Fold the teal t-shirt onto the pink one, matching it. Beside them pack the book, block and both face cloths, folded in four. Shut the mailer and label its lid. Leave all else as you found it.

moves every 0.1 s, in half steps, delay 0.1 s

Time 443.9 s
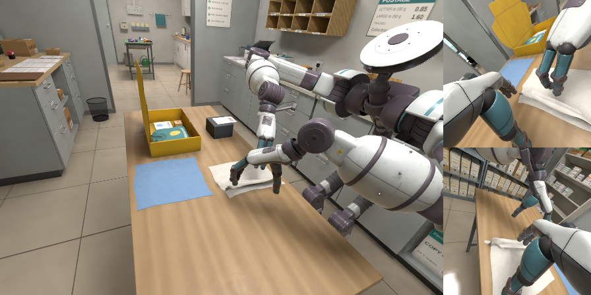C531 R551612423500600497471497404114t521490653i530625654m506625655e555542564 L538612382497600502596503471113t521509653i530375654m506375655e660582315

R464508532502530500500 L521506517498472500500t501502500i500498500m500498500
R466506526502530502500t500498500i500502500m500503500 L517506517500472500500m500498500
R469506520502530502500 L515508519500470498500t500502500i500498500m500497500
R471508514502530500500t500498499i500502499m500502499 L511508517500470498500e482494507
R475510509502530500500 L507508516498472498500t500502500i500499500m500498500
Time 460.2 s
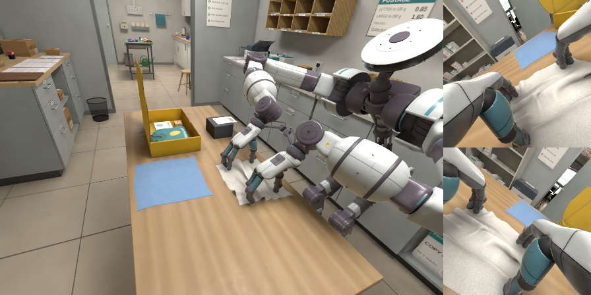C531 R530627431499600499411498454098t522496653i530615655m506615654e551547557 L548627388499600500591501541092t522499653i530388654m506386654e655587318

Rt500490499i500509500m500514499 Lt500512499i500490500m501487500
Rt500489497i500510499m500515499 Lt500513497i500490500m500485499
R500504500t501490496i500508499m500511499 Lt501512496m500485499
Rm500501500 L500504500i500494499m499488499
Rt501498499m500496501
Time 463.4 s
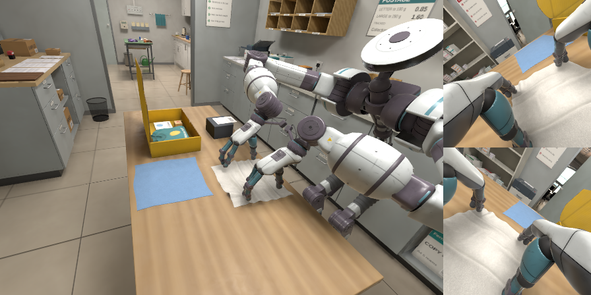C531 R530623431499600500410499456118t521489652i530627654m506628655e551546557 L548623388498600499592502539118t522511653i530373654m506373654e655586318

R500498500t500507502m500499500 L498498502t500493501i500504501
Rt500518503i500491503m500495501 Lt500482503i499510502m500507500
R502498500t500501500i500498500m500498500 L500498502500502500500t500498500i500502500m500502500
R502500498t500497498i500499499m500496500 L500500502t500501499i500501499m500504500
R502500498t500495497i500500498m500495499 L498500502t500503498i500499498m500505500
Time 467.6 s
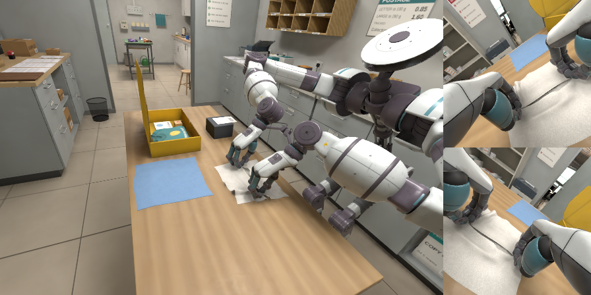C531 R532628430499600500410499456000t523559645i529571651m506574650e551547556 L547628391499600500594501535000t523446647i530429651m506426650e654587318

R502502500t501504500i500491498m500498501 L502500500t500495499i500509498m500501501
R502502500t501503500i500492498 Lt500494499i499510498m500501501
R502502502t500502501i500493499m500499501 L502502502t500496500i499508498
R502502502t502514495i499485495m500495499 L504502502t501484494i499516494m500505499
R502502500t503519491i499481492m500493497 Lt503478490i500520492m500508498
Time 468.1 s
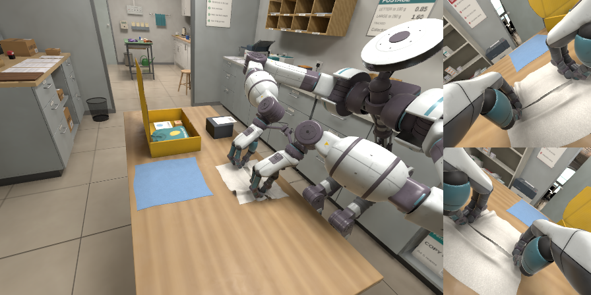C531 R532627430499600499410499456000t523557648i530571653m506571652e551547556 L548627391499600500594501535000t523447649i529430653m506429652e654587318

R502504500t503520490i499480491m500493497 L502504500t503477489i500521491
R502504500i500479491m501495498 L502504500t503477489i499522491m500505498
R502504502t504519490 L502504500m500506498
R502504502t504520490m500496499 L502504500t504480491
Rm500496499 Li496519491m501507497
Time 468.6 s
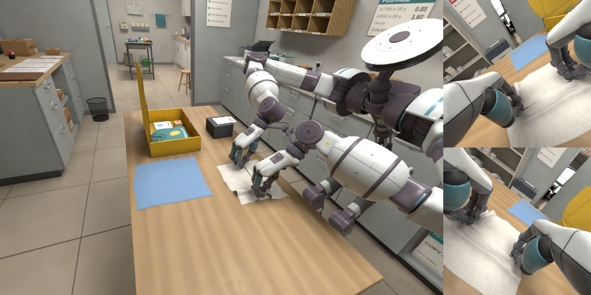C531 R533627431499600500410499456000t523559647i533569653m507565650e551547556 L548627391499600500594501535000t522441647i533435653m506434652e655587318

Rm500496499 Lt504479490
Rt502520490i495480491 Li495520491m501507497
hold
Ri496479491m500496499 Lt504479490i493518492m500508497
Rt504521490i499478491 Li492512494m500510496
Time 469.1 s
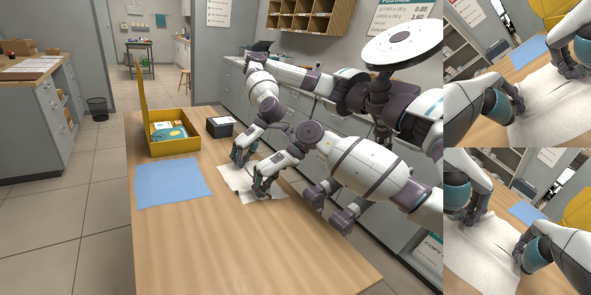C531 R533627430499600499410499456000t522560647i530570653m506564650e551547556 L549627391499600500594501535000t522438647i537441651m506433653e655587318

Ri501477490 Lt504482491i493512494
Ri502476490 Lt505483491i495514493
Rt505522489m501495498 Li496515492m501508496
Li495514493
Li498517492
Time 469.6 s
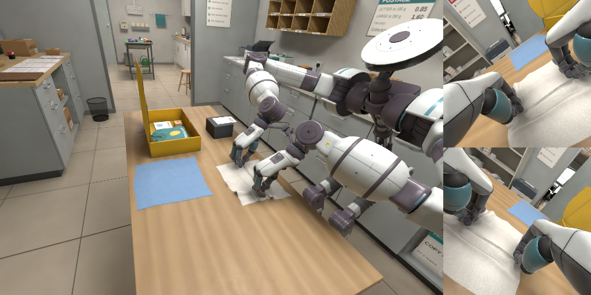C531 R533627430499600499410499456000t520560648i526570654m506563651e551547557 L549627392499600500594501535000t519434646i531440652m505435652e655588318

Ri503475489m500495497
hold
R500500500 L500498500t507483491i499517491m502510496
R500494500 L500492500
R498492500 L500490500
L500494500
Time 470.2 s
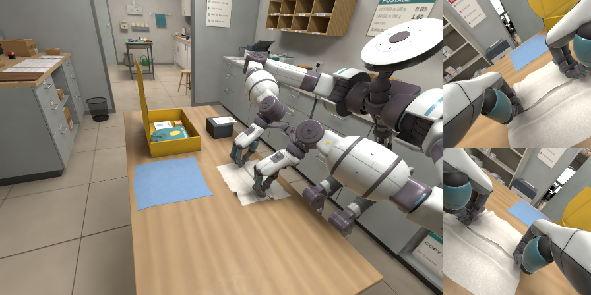C531 R533626430499600500410499456000t520559648i526570654m506563651e551547557 L549626391499600500594501535000t519434646i530441652m505435653e655587318

Rt505523488 Lt507483491
hold
Rt501491505i504497500m500502503
R500498500t501492505i504496500m500501503 L500496500t506486493i498515493m502509496
R500494500i503495500 L500490500t505499500i499505498m501503499
R500490500t500499502i500494500m500497501 L500486500t503515505i499493501m500497501
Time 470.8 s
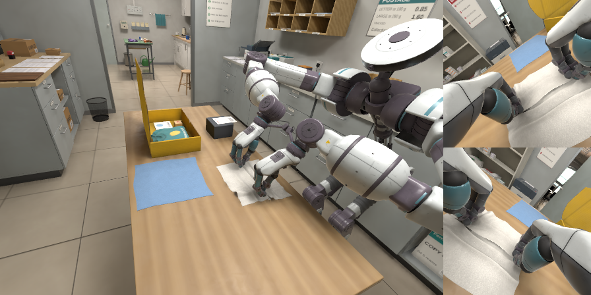C531 R533626430499600500410499456000t521556651i529570655m506564654e551547557 L549626391499600500594501535000t519434646i531441652m505435653e655587318

R500490500t500503501i500494500 L500488500t502521506i498488502m500494501
R500492500t500504500i500493499m500497500 L500490500t502520507i499490503m501495502
R500494500t502515494i499487495m500495497 L500494500t503523507i499487503m501493502
R500494500t500500499i500498499m500502500 L500496500t502523507i500488504
R500494500i500499499m500503500 L500496500t501527506i501484504m500490502
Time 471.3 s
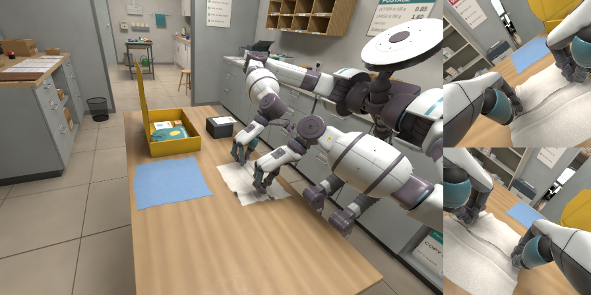C531 R533624430499600500410499456000t521552654i530565656m506562655e551546557 L549623391499600500594501535000t519435646i531439652m505433653e654586318

L502496500t501524507i502486505m499493503
R500496500t501505498i499496498m500500499 L502496500t501527507i503483505m500490504
R500494500t502509497i499493498m500498499 Lt502514503i500492502m501497501
Rt502509497i499493498m501497499 L500498500t501508501i499495500m501495500
R500496500t501505498i500495498m500499499 L500498500t501502500i498498499m500498499
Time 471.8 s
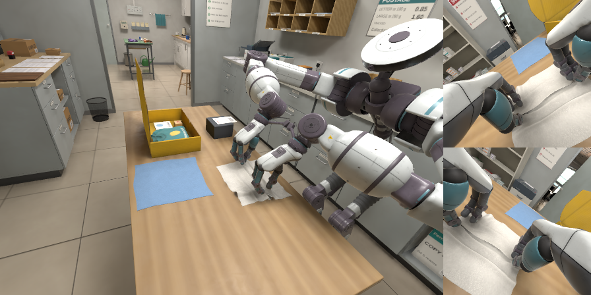C531 R533622430499600500410499456000t520552653i530566655m505564654e551545557 L549622391499600500594501535017t519461652i533423656m505423655e654585318

Rt501501500i500498499m500501500 L500498500t501504501i499496499m500496500
R500496500i500499499m500501500 L500498500m500498500
Rt501502499i500498499 L500498500t500505501i499495500m501495500
R500498500t501502499m500499500 Lt501503501i499498500m501497500
L502498500t501505500i499495499m500495499
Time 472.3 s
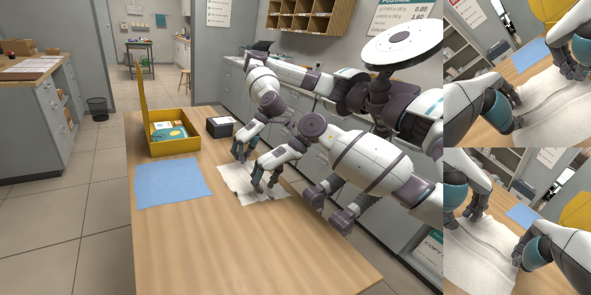C531 R533621430499600500410499456000t520552653i530566655m506564654e552545557 L549621391499600500594501535028t520466653i531418655m505418655e654585318

R500498500t501503499i500497499 Lt501507500i500493499m500493499
L500500500m500494500
R500500500
hold
Lt500503500i500498500m500497500
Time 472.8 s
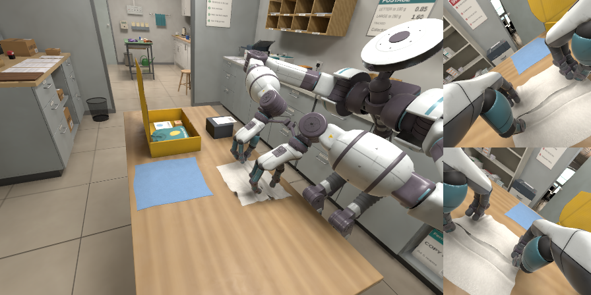C531 R533621430499600500410499456000t520552653i530566655m506564654e552545557 L549621391499600500594501535044t521474653i530410654m506410654e654585318

Lt500503500i500497500
hold
hold
Lt500501500
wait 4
R500498498 L500498500
hold
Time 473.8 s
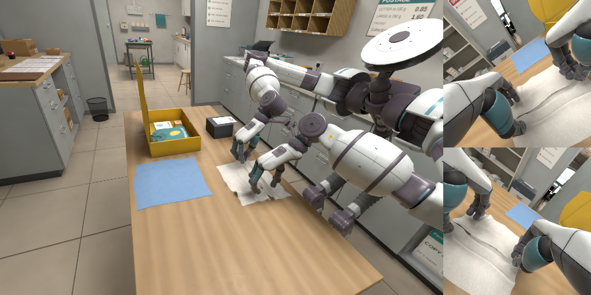C531 R533621430499600500410499456000t520552653i530566655m506564654e552545557 L549621392499600500594501535050t521477653i530407654m506407654e654585318

hold
Ri500498499
Rt501502499
hold
Lt500499500i500501500m500501500
Rt501500500i500499500m500501500
Rt500498500i500502500m500503500
Rt500493500i500506500m500507500 L500500500500500502500t500498500
R500500498t500496500i500503500m500503500 Lt501493500i500503500m500502500
R502502498498500502500t501495500i500505500m500505500 L500500502t500499500i500502500m500501500
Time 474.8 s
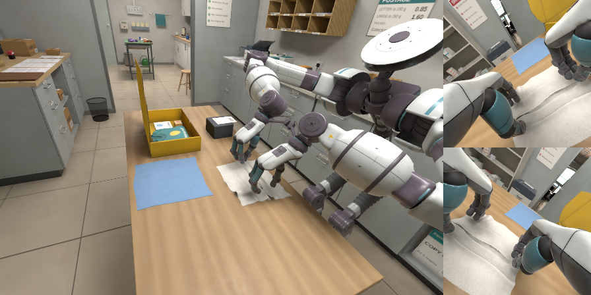C531 R533621430499600500410499456000t520549653i530568655m506567654e551545557 L549621392499600500594501535048t521476653i530408654m506408654e654585318

L500502502t500495500i500503500m500502500
Rt500494500i500506500m500506500 Lt500501500i500501500
Rt500498501i499502500m500503501 L500502500498500502500
R500500498500500502500t500496501i499504500m500505501 Lm500501500
R500502498i500502500m500503500 Lt500499500m500502500
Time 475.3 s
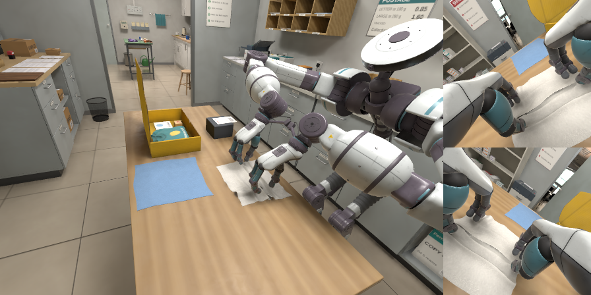C531 R533621430498600499410498456012t521542653i530575655m506574654e551545557 L549621392498600499594502535042t522473653i530411654m506410654e654585318

Rt501495500i500505500m500505500 L500502500t500498500m500501500
R500502500t500499500i500501500m500501500 Lt500492499i500504500m500502500
R500502500t500497500i500503500m500503500 L500502502500500502500t500499500i500502500m500501500
R500504500500500502500t500494500i500505500m500505500 L500502500t500496500i500502500m500502500
R500506500t500491500i500509500m500509500 L500506500t500503500i500500501m500501500
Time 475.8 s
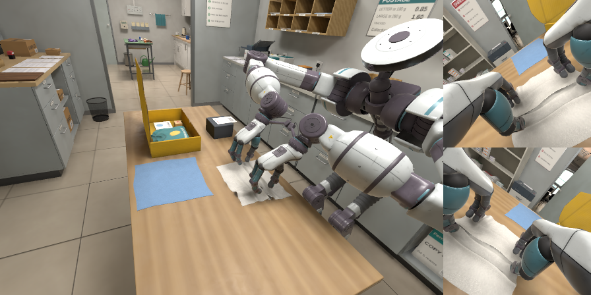C531 R533621430497600499410497456020t521538653i530578654m506578655e551546557 L549621392497600499594503535036t522468653i530413654m506412654e654586318

R500510500 L500510500m500499500
R500514500e498502498 L500514500m500499500
R500518500i500501500e500502498 L500518500
R500520500 L500522500i500500499e500512500
R502524502 L500526500e502512498
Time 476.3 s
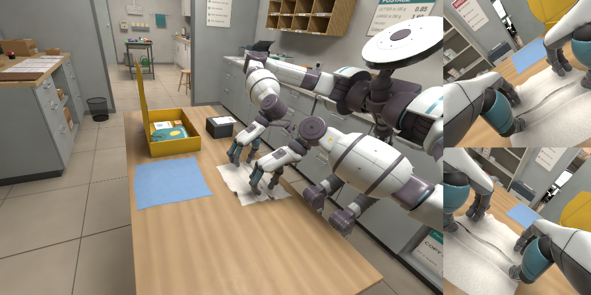C531 R533624430496600498410496456038t521529653i530587655m506587655e551546556 L549624392496600499594504535038t522471653i530413655m506412654e655586318

R498508498 L496508500
hold
R500508500
Lt500501501
Rt501501500i500499500m500498500 Lm500502500
Rt501502500m500499500 L500506500t500499500i500501500m500501500
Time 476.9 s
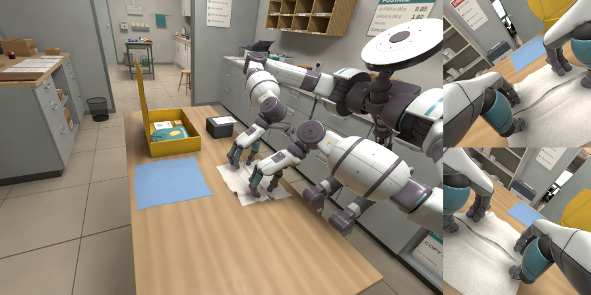C531 R534626430497600499410497456037t521530653i530587655m506587655e551547556 L549627392497600499594503534037t521470652i530413654m506412654e655588318

R502508502t501509498i500495499m500497499 L502506500t501490498i500507499m500504499
Rt502520495i500488497m500494498 L502508500t502479495i499514497m500507498
R502508500t502523494i500486497m500492498 L502506500t503475493i499515496m500509497
R502504500t503526491i500484495m501490497 L502504502t503475491i500516495m500510497
Rt503522491i499484495m501490497 L504500502t502481493i500514496m500509498
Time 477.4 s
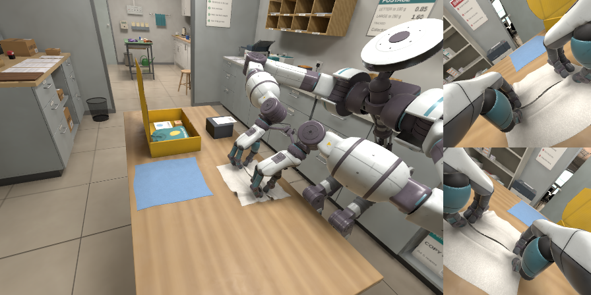C531 R534627430497600499410497456010t522547649i530576652m506581653e551548556 L549627392497600499594503535008t523451649i529426651m506420652e656588318

R504500502t502517493i499486495m500492497 L504500502t502485494i500513496m500507499
Rm500493498 L504500500t502484493i499515495m500506499
R502502502t502517493i500484495m500494499 Lt501485494i499515495
R502502502t502518493i500483494m500493499 L502502502t501487496i500514496m500503501
R502502502t503519492i500481493m500493498 L502502502t501489496i500513496
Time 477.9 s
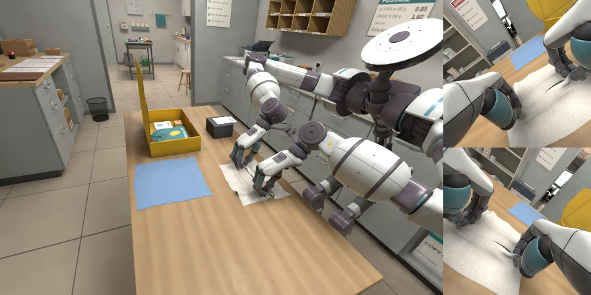C531 R535627430496600498410496456000t523554648i529573653m506573652e551548557 L550627392497600499594504535000t523445648i529429652m506432650e656588318

R504504502t503521491i500480493m500492497 L504502502t501485495i500516495m500503500
Rt503522490i500479492m501492497 Lt503478490i499521492m501506498
R502504502m501492497 L502504500t503479490i499521491m501506498
R504504502t503523489i500478491m501492497 L502504500t504479490i500521491m500507497
Rt503524489 L504504500
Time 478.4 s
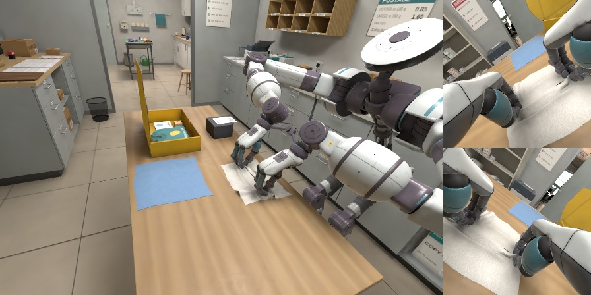C531 R536627431496600498410496456000t523554649i529573653m506570652e551548557 L551627393496600499594504535000t521441648i528431653m506433652e656588318

R504506502 Lt504479490i499521491m500508497
Ri498477491m500493497 L502506502t504479490i495520491
Rm500493497
Rt502525488 Li499523490m501507498
Ri499476490m500493497 Lt505479489m501507497
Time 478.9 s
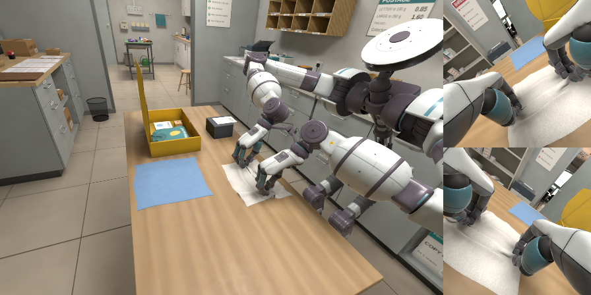C531 R536627431496600498410496456000t524554649i529573654m506568652e551548557 L552627393496600499594504535000t521439648i529431654m505436652e656588318

Ri500476490 Lm501507497
L500506500t504480490i492514493m501508496
Rt503526488i501475490 Lt504484492i493510495m501507497
R500506500m501494498 Lt504488494
Lt506488494i498514493
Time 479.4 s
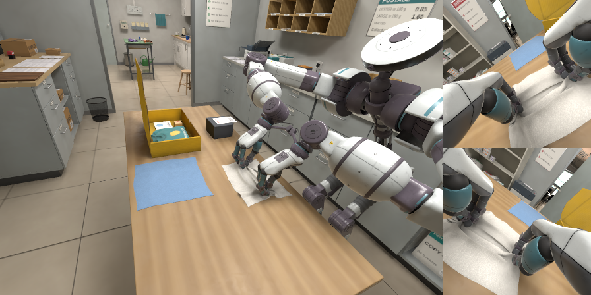C531 R536627431496600498410496456000t524555650i531573654m505565651e551548557 L552627393497600499594504535000t519430644i531441651m505438651e656589318

Rt502527487i498475490
Ri498474489m501494497
hold
hold
hold
R498500502 L498498498
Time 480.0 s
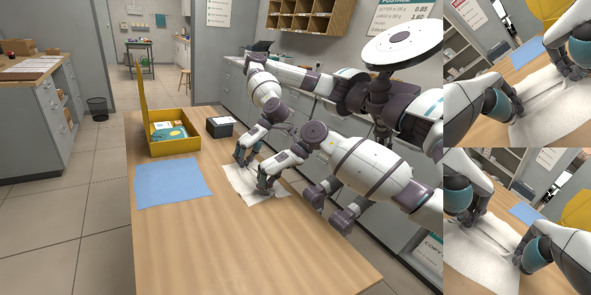C531 R536627431496600498410496456000t523555650i524574654m506565651e551548557 L552627393497600499594504535000t520429644i532442651m505438652e656589318

R498494502 L498490498
R500490500m500494497 L500486500
R500486500 L500484502t505488493
R500482500 L500484500m501507496
R498482500 L500486498
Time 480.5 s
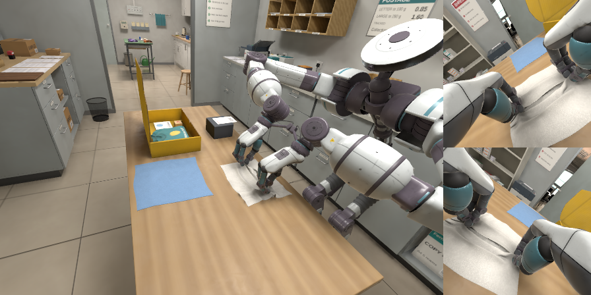C531 R536624431497600499410496456000t523555650i524573654m506565651e551547557 L552624393497600499594504535000t520429644i532442651m505438652e656587318

R498484500 L498486500
R498486500 L498486500
R500484500e502486500 L500484500e498486498
R500484500e502486500 L500484500
R500484498e502490500 L500482500t504493496i497510496m501505498e498492500
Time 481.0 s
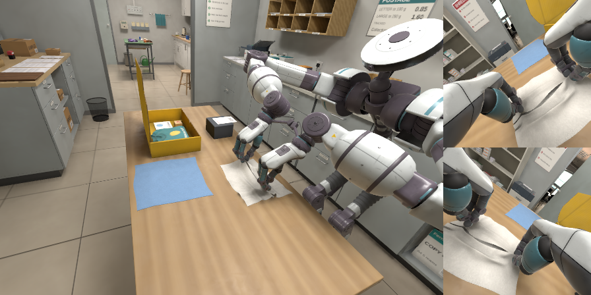C531 R536620431497600499410496456000t523555650i524573654m506565651e552545558 L552620393497600499594503535000t520429644i532442651m505438652e655585317

R500488500e502492500 L498486500t502499499i498506498m501503499e496496498
R500496500 L500496500t501505502i499503501m500501501e496500500
L498494500t500511504i500499502m500498502
R500498500 Lt499517505i500495503m499496502
Lt498516505i500495502m499496502
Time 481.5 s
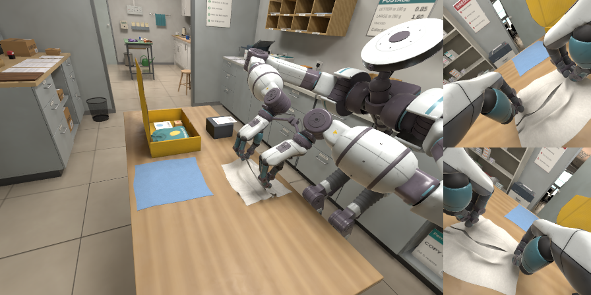C531 R536618431497600499410496456000t523555650i524573654m506565651e552543558 L551617393497600499594504535000t520432645i533440654m505439653e655583317

Li501495502
Lt498515505m499495503
Lt497515504i502494501
hold
Lt497511502i503493502m499496502
Lt495521506i503481505m499499498
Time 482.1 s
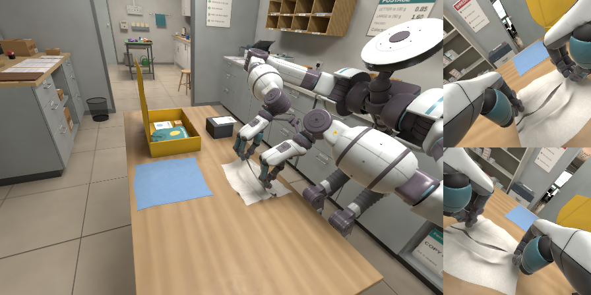C531 R536618431497600499410496456000t523555650i524573654m506565651e552543558 L551618393497600499594504535000t519435644i533440654m504440653e655584317

Lt491543509i500455505m501508482
Lt491553509i496440501m502509461
Lt493562504i494452496m498504450
Lt501544497i497473495m499495466
Lt505525497i499485496m500495488
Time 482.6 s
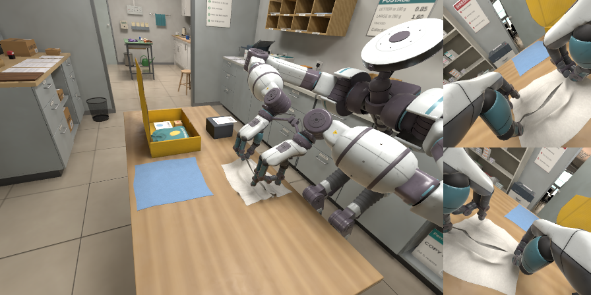C531 R536618431497600499410496456000t523555650i524573654m506565651e552543558 L551618393497600499594504535038t513479653i532393659m505450621e655584317

Lt502510498i499491497m500498496
Lt501502500m501500498
Lt503501501i495497499m501500496
Lt503500501i494498499m501501497
Lm501501498
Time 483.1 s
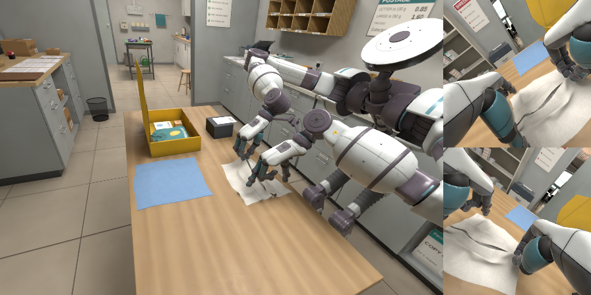C531 R536618431497600499410496456000t523555650i524573654m506565651e552543558 L551618393497600499594504535085t518513650i528372654m506444596e655584317

Lt502499501
Lm501500499
Lt501500500i499499499m501500500
Lt500501500m501500500
Lt500501500
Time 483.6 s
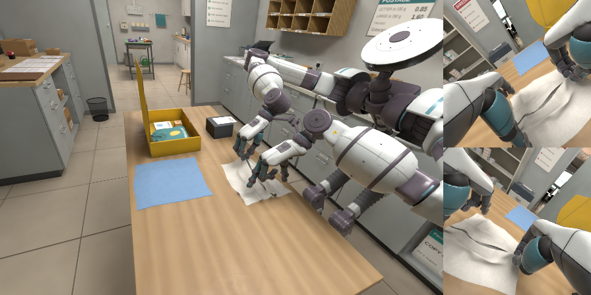C531 R536618431497600499410496456000t523555650i524573654m506565651e552543558 L551618393497600499594504535084t521513652i523372654m507445593e655584317

Lt501501500i499496498
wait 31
Lt500497501i500498499
hold
L502500500
hold
